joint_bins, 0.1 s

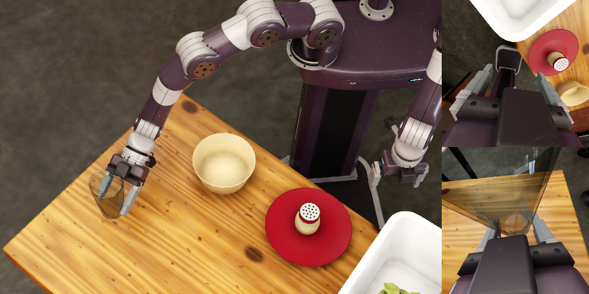R joints 76 71 29 58 -55 -42 22, 321 -728 68, 69 -49 -53, -58 -82 1, 66. L joints -33 38 1 103 0 38 33, 413 -43 239, 0 0 -100, 0 -100 0, 94. Torso joints 939. Camera 1206 -559 1777, -52 6 -85, 10 100 1

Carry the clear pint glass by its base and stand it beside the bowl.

136 119 135 139 120 121 120 153 128 128 128 128 128 128 128 255 128
